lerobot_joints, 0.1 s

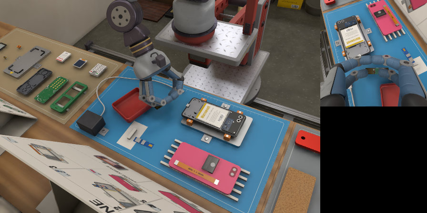R joints -1 16 136 70 35 -38, 735 141 854, 21 54 -82, 92 -38 -1, 0, tips 18 -9 127, 18 3 126, -18 18 130, -18 -21 131. Torso joints 294. Camera 1123 428 1404, -50 -42 -76, -52 84 -12
{"j1.pos": -1.0, "j2.pos": 15.9, "j3.pos": 135.8, "j4.pos": 69.9, "j5.pos": 34.6, "j6.pos": -38.1, "grip.pos": 0, "thumb_x.pos": 18.2, "thumb_y.pos": -8.6, "thumb_z.pos": 126.5, "index_x.pos": 18.4, "index_y.pos": 3.4, "index_z.pos": 125.8, "middle_x.pos": -18.4, "middle_y.pos": 17.5, "middle_z.pos": 130.4, "ring_x.pos": -18.4, "ring_y.pos": -20.7, "ring_z.pos": 130.6, "t1.pos": 294.3}

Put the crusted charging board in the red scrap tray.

{"j1.pos": 2.6, "j2.pos": 15.7, "j3.pos": 136.2, "j4.pos": 73.8, "j5.pos": 31.1, "j6.pos": -36.5, "grip.pos": 1, "thumb_x.pos": 18.2, "thumb_y.pos": -13.1, "thumb_z.pos": 129.0, "index_x.pos": 18.4, "index_y.pos": 7.9, "index_z.pos": 127.8, "middle_x.pos": -18.4, "middle_y.pos": 11.0, "middle_z.pos": 127.5, "ring_x.pos": -18.4, "ring_y.pos": -14.2, "ring_z.pos": 127.6, "t1.pos": 294.3}
